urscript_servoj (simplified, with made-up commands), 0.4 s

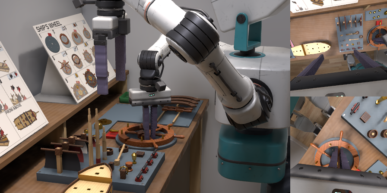R joints 106 24 -99 112 -77 82 146, 371 -50 19, 0 0 -100, 87 50 0, 9. L joints 155 46 -121 90 132 -110 39, 380 290 289, 0 0 -100, 0 -100 0, 128. Torso joints 213. Base. Camera 0 1392 584, 25 -93 -27, -97 -26 -1
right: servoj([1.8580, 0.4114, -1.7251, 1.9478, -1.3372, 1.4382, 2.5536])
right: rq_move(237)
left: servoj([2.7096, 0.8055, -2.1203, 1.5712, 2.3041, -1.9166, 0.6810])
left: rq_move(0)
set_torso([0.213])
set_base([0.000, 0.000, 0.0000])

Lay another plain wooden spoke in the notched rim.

right: servoj([1.8567, 0.4113, -1.7265, 1.9480, -1.3386, 1.4368, 2.5537])
right: rq_move(217)
left: servoj([2.7092, 0.8054, -2.1203, 1.5704, 2.3042, -1.9168, 0.6806])
set_base([0.000, 0.000, 0.0003])
